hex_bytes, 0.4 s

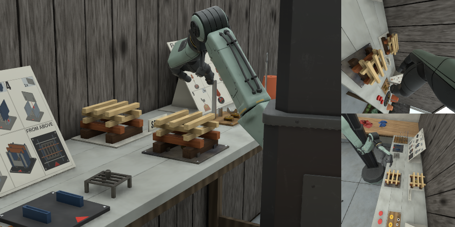R 74 259 1503, 41 64 64, -84 0 54, 31, tips 19 22 149, 19 91 150, 8 53 90, -13 48 80. Base. Camera 488, 0 23 97, 100 0 0

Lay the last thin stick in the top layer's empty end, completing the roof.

done
